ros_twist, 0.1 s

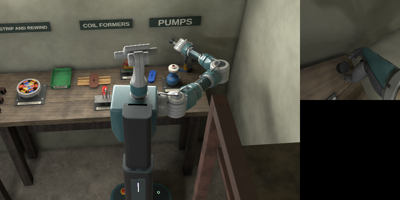R 661 -285 62, -1 -1 -100, 70 -71 0, 56, tips 15 11 124, 24 82 125, 7 82 125, -10 40 66, -21 39 60. Base. Camera -1061 -72 1545, 69 1 -73, 3 -100 1

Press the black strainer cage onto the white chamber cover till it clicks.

twist: {linear: {x: 0.006, y: 0.000, z: -0.080}, angular: {x: 0.00, y: 0.00, z: 0.00}}
gripper: {position: 0.056}
thumb: {thumb_x: 0.000, thumb_y: 0.000, thumb_z: 0.000}
index: {index_x: 0.000, index_y: 0.000, index_z: 0.000}
middle: {middle_x: 0.000, middle_y: 0.000, middle_z: 0.000}
ring: {ring_x: 0.000, ring_y: 0.000, ring_z: 0.000}
little: {little_x: 0.000, little_y: 0.000, little_z: 0.000}
cmd_vel: {linear: {x: 0.000, y: 0.000}, angular: {z: 0.00}}
